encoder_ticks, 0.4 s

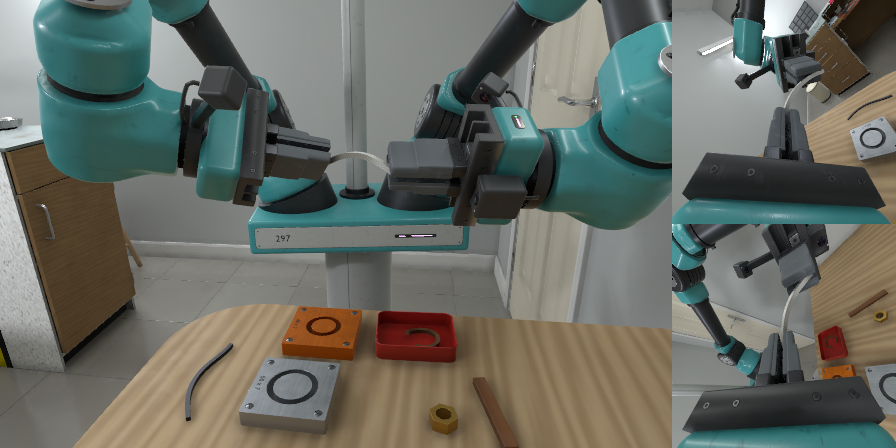R joints -6 45 75 55 83 112, 643 -42 1068, -26 93 -25, 71 1 -71, 4. L joints -1 47 78 79 78 -8, 685 39 1068, 4 -100 7, -44 -8 -90, 4. Camera 1085 0 1165, -94 -5 -35, -4 100 -4
1981,2560,2902,2675,2991,3319,4,2034,2586,2936,2942,2933,1952,4

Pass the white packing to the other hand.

1982,2557,2908,2680,2984,3305,0,2034,2583,2944,2963,2931,1946,0
